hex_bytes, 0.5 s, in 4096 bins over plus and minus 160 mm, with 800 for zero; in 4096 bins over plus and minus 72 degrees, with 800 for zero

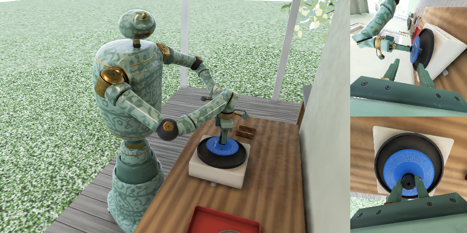R 222 670 958, 0 100 1, 0 1 -100, 32. L 233 654 1151, -8 12 -99, 1 99 12, 48. Base. Camera 837, 0 50 87, 100 0 0

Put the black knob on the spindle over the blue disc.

80280388E7FF80D8B9FFF8008008008008008008FC800800800
